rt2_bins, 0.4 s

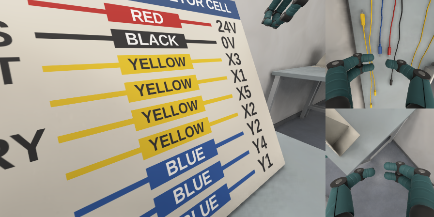R 620 -297 1042, 7 30 -95, 98 -19 1, 17, tips 0 -18 129, 12 16 130, -12 16 130. L 591 435 910, -7 -9 -99, -89 -45 10, 22, tips 0 20 129, 12 -19 131, -12 -19 131. Base. Head 0 23. Camera 193 0 984, 92 0 -39, 0 -100 0

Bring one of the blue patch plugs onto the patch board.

0 128 128 128 128 128 128 220 128 128 128 128 128 128 128 128 128 130 113 70 167 151 133 209 128 128 128 128 128 128 128 128 128 128 128 128 128 128
